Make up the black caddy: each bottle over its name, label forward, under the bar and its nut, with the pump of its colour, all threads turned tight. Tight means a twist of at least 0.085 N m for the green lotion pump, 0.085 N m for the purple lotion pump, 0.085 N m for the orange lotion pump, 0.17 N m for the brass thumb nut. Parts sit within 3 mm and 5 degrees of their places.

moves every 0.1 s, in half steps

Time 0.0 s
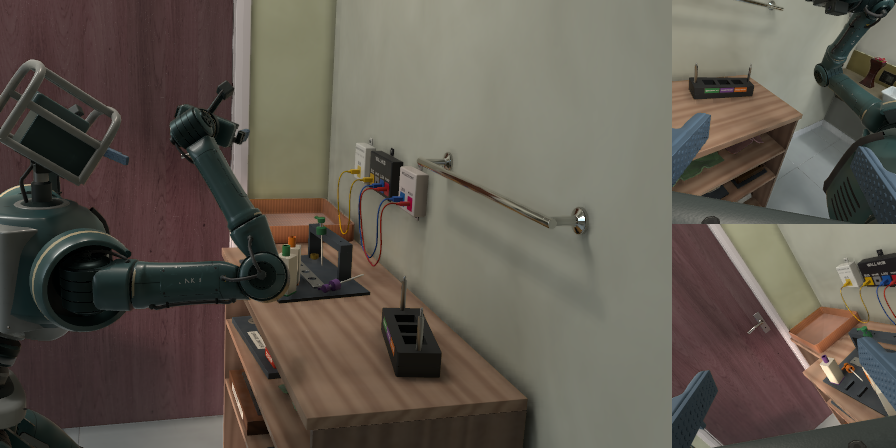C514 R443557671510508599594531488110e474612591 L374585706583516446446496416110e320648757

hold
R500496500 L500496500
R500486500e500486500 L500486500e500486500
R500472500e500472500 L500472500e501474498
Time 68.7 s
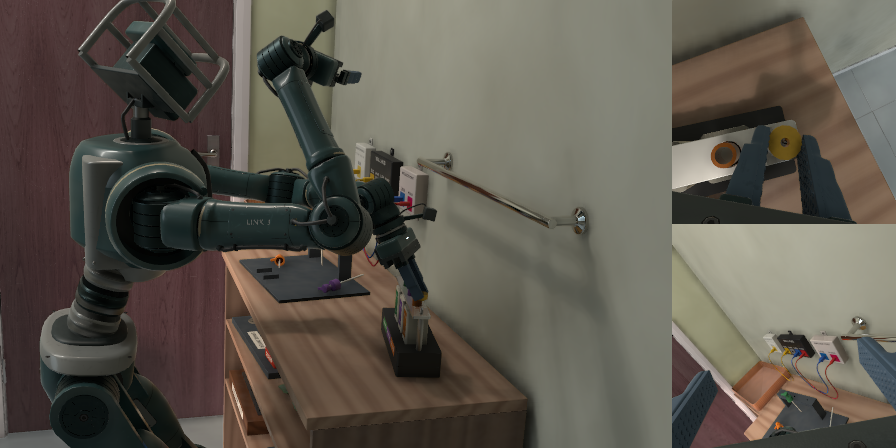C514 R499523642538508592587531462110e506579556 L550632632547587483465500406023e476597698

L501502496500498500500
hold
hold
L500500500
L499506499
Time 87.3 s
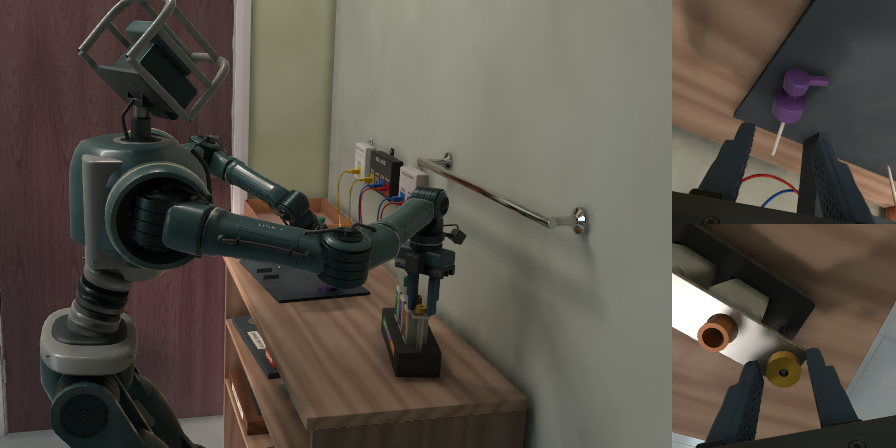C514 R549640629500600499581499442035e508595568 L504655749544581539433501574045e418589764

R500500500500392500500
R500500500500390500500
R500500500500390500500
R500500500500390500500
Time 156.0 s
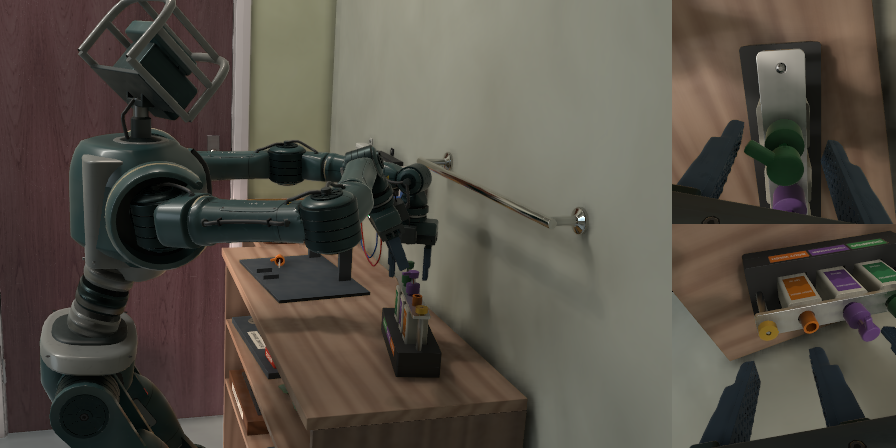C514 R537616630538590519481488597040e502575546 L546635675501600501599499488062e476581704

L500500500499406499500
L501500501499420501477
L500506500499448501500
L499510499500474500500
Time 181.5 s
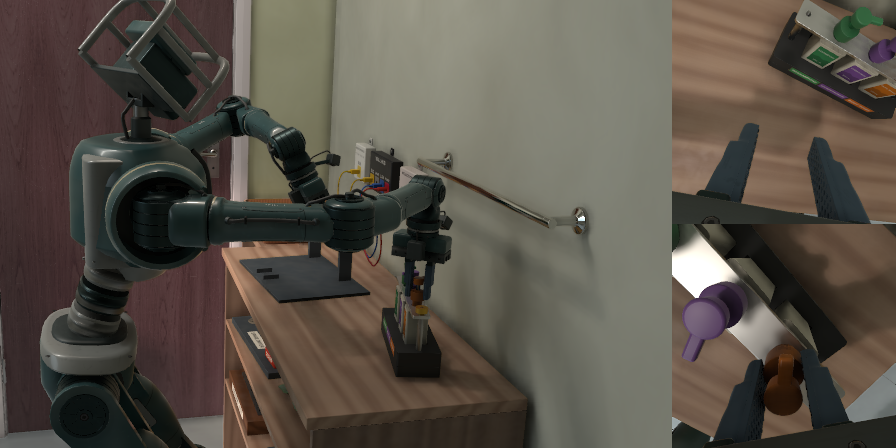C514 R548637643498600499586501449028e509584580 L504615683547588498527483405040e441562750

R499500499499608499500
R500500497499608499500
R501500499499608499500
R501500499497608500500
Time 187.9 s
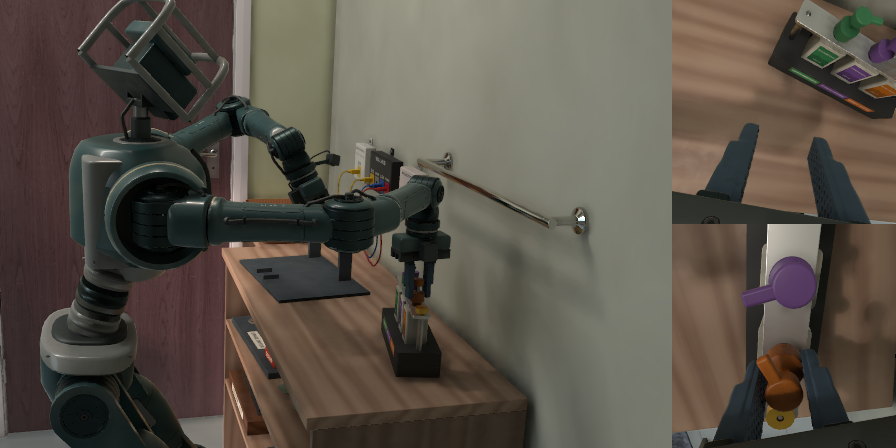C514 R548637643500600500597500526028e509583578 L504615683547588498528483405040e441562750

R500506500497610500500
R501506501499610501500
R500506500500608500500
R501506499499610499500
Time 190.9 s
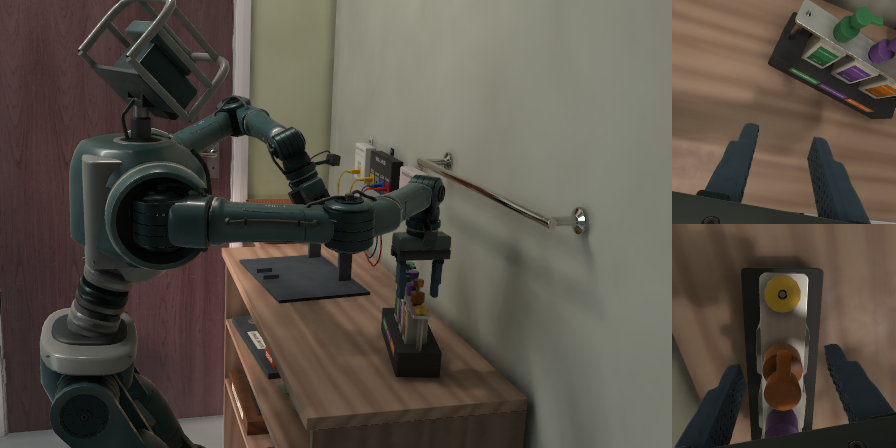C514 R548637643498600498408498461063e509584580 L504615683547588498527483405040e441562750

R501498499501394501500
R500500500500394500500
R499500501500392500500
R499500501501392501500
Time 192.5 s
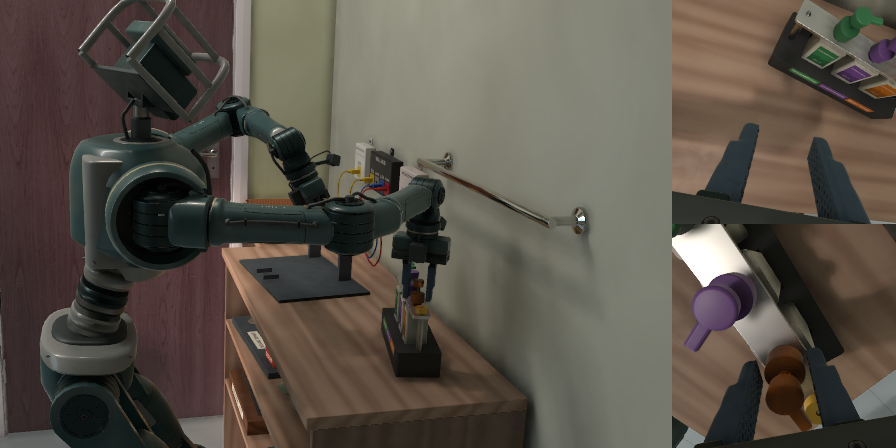C514 R548638643499600499596501472036e509585579 L504615683547588498527483405040e441562750

R500500500500502500487
hold
hold
hold
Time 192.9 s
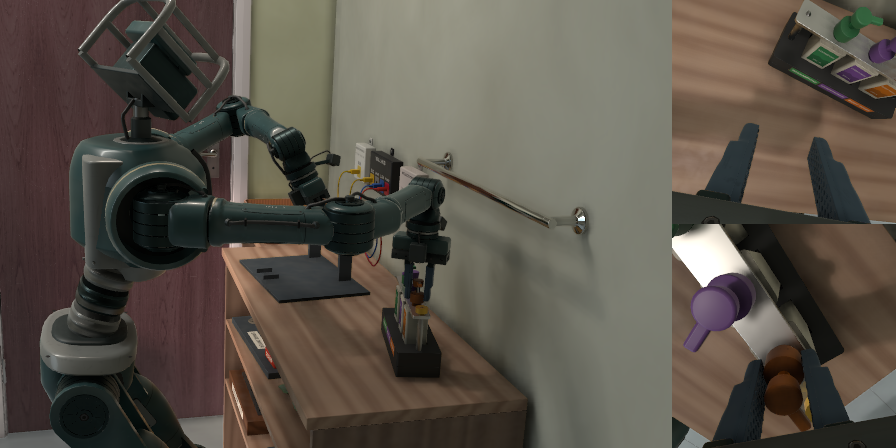C514 R548638643499600499596501471028e509585579 L504615683547588498527483405040e441562750

hold
hold
R500500500500540500500
R500502500500582500500
R500502500499598499500
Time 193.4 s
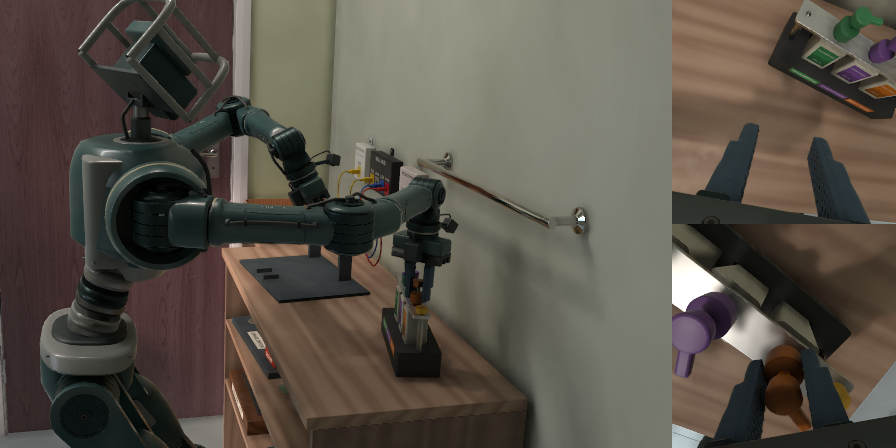C514 R548638643498600499577501436028e509585579 L504615683547588498527483405040e441562750

R500502500499598499500e500492500 Le500500500
R500502500499600499500
R501502499499600499500
R501502499499600499500
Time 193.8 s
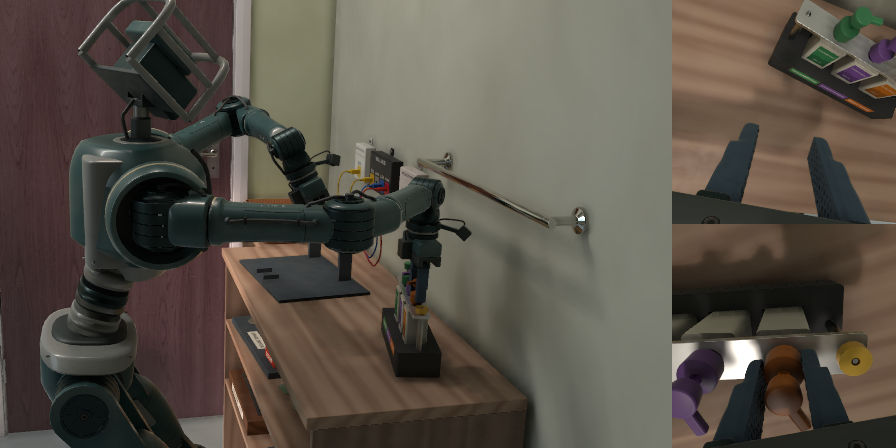C514 R548638643499600499513500401028e509584579 L504615683547588498527483405040e441562750

R501502499497600500500
R500504500497600500500
R499504499496598499500
R500504497497598500500
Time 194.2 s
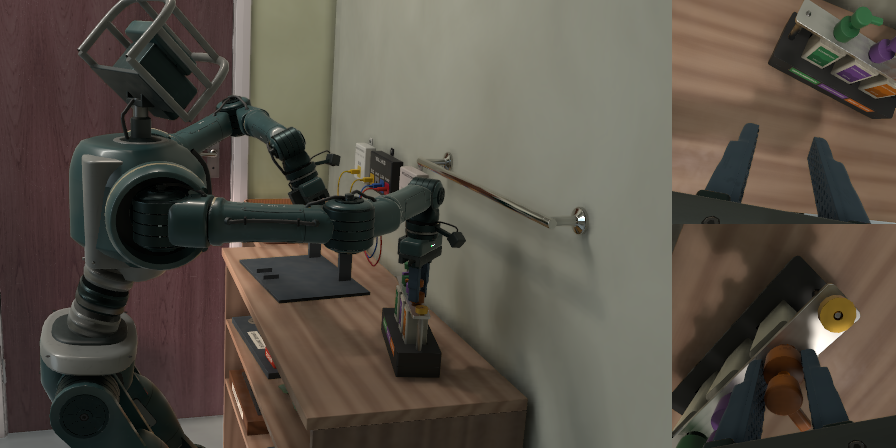C514 R548638643499600499443499418028e509584579 L504615683547588498527483405040e441562750

R500504497497596500500
R500504497497570500500
R499504499496542502500
R500504497497530503500
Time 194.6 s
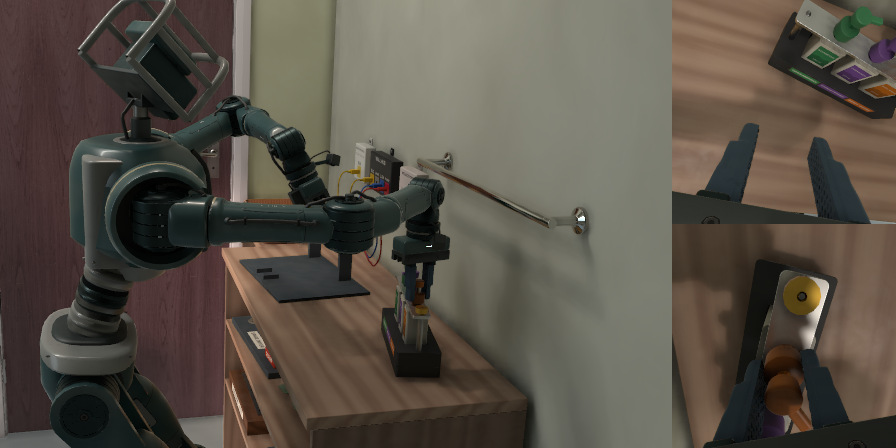C514 R548638643499600499412499453028e509584579 L504615683547588498527483405040e441562750

R499504499499528501500
R499504499499526501500
R499504499497526503500
R499504499497528503500
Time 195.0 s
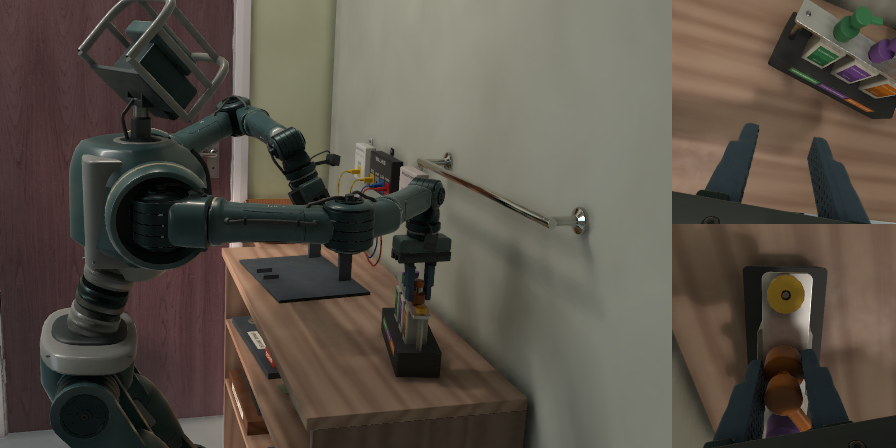C514 R548639643499600499404499472028e509584579 L504615683547588498527483405040e441562750

R499504499499528501500
R499504499499526501500
R499504499497526503500
R499504499497520503500
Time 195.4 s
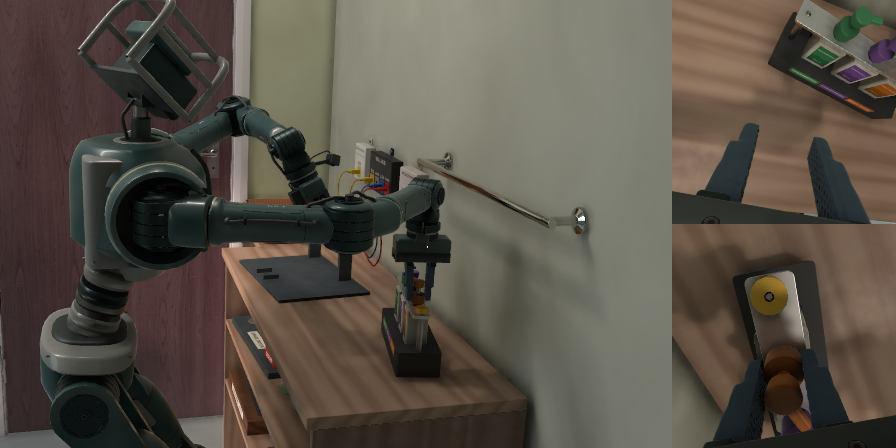C514 R548639643499600499400499492028e509584579 L504615683547588498527483405040e441562750

R499504499497512503500
R499504499499510501500
R499504499499510501500
R499504499499510501500
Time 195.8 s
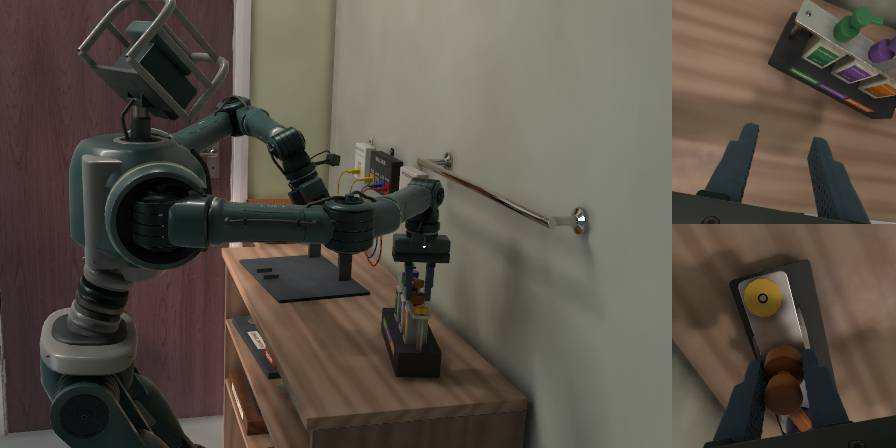C514 R548639643500600499400500498028e509584579 L504615683547588498527483405040e441562750

R500500500500500500500
hold
hold
hold
hold
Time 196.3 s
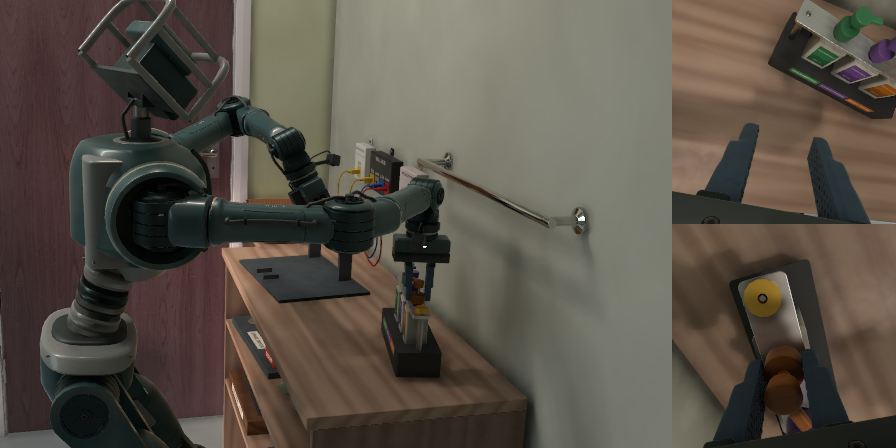C514 R548639643500600499400500498028e509584579 L504615683547588498527483405040e441562750

R500500500500500500512
hold
hold
hold
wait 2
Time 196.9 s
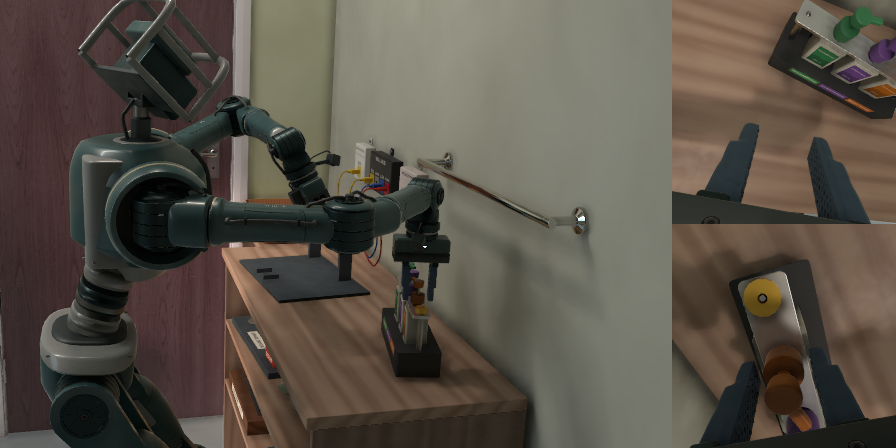C514 R548639643500600499400500498040e509584579 L504615683547588498527483405040e441562750

R500478500
R500454500
R501436499
R501434496
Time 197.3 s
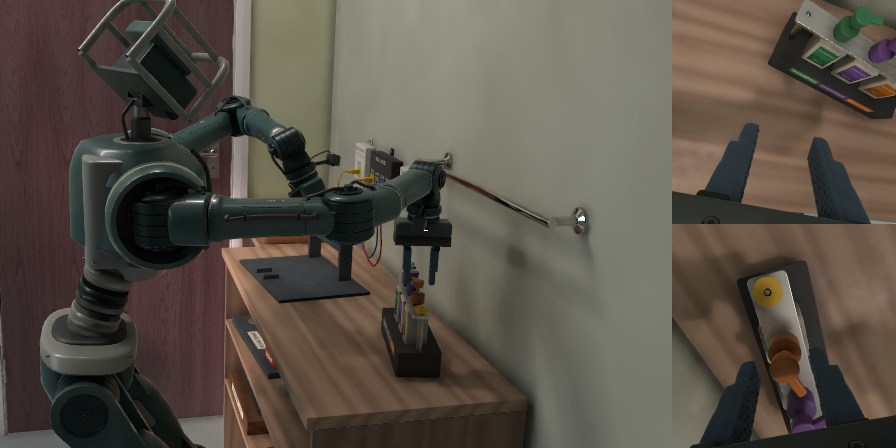C514 R548628642500600499400500498040e509580579 L504615683547588498527483405040e441562750

R505446486501498496500
R509464470503498491500
R518476446504500487500
R526480428505500483500
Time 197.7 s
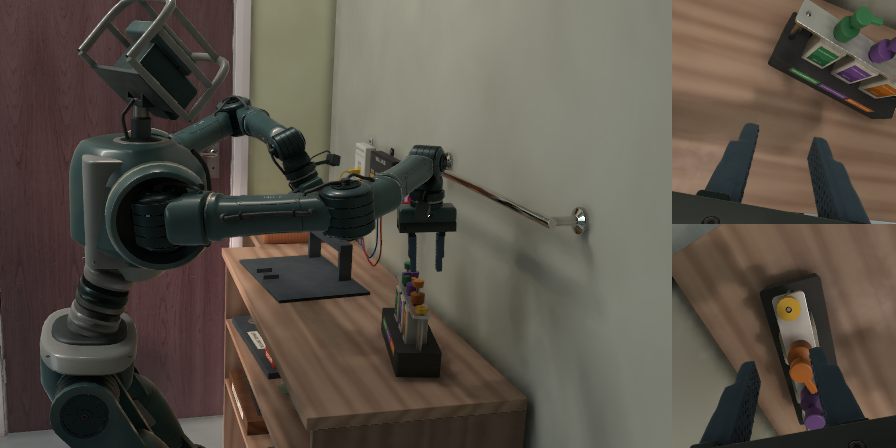C514 R551620634508600501400508497040e509576572 L504615683547588498527483405040e441562750

R532480417505500480500
R530480416505500480500
R526480423505500483500
R524484434504500484500
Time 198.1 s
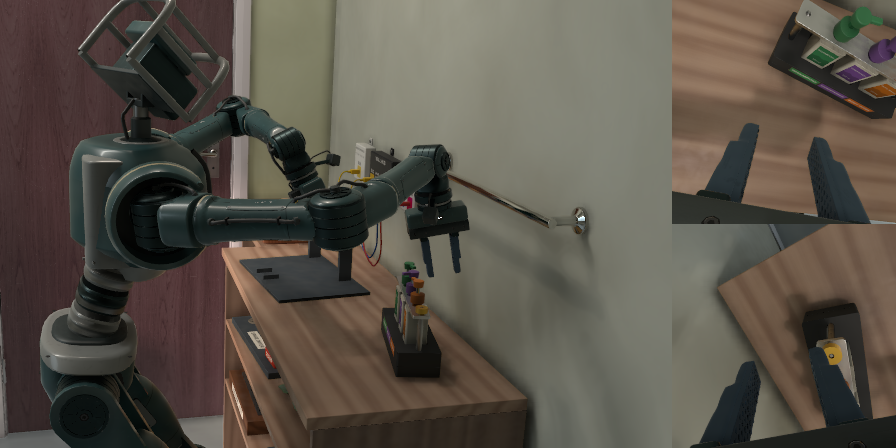C514 R557616616522598505402522497040e505575554 L504615683547588498527483405040e441562750

R520488450502500489500
R515490464503500491500
R507496481
hold
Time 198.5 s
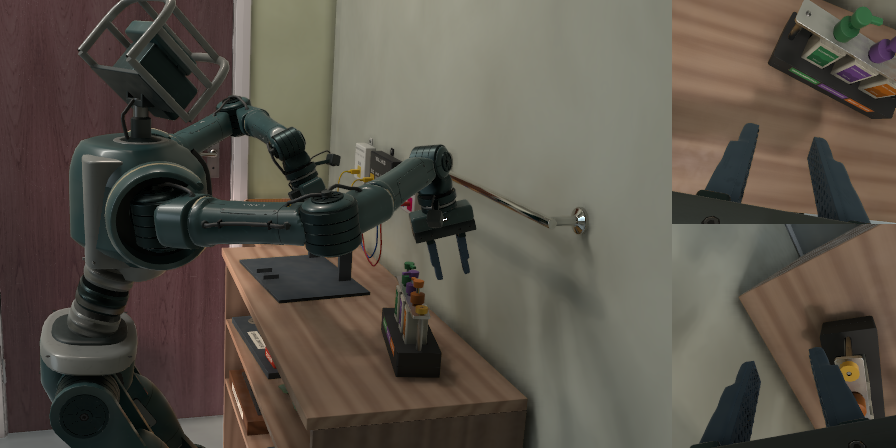C514 R560615610527596507404527498040e502576546 L504615683547588498527483405040e441562750

R500500500
hold
hold
hold
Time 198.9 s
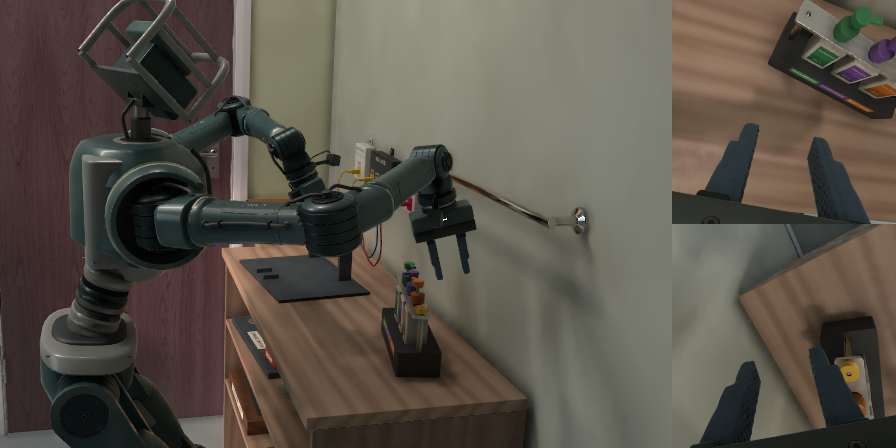C514 R560615610527596506404527498040e502576546 L504615683547588498527483405040e441562750

hold
hold
hold
hold
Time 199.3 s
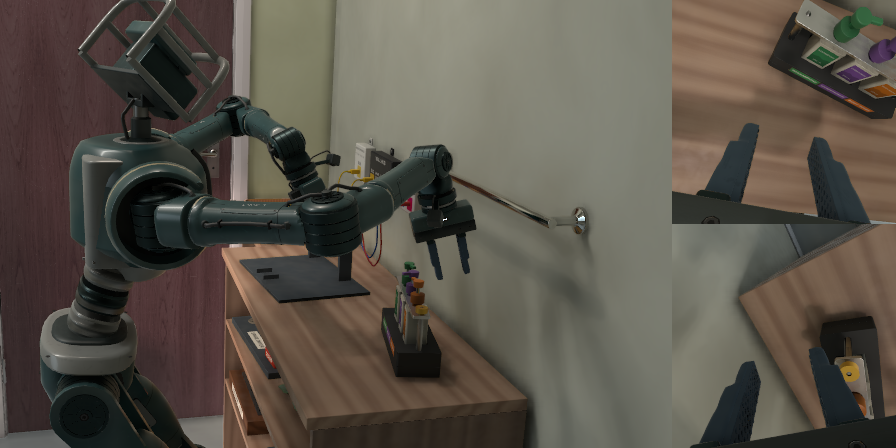C514 R560615610527596506404527498040e502576546 L504615683547588498527483405040e441562750

done
